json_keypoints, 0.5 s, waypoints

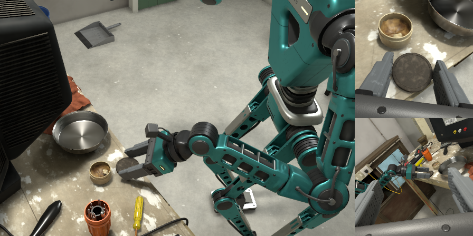R 496 -236 256, 13 99 -7, 91 -15 -39, 94. L 514 210 18, 78 -19 -59, -24 -97 0, 58. Camera 524 760 721, -15 -70 -70, -99 14 8
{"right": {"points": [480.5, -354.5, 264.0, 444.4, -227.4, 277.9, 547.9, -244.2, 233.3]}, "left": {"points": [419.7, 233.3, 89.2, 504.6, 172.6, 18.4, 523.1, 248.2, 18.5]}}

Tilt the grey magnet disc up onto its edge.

{"right": {"points": [481.1, -354.5, 263.8, 445.0, -227.5, 277.7, 548.5, -244.3, 233.0]}, "left": {"points": [434.1, 229.6, 108.3, 501.1, 175.6, 17.2, 532.6, 238.8, 31.3]}}
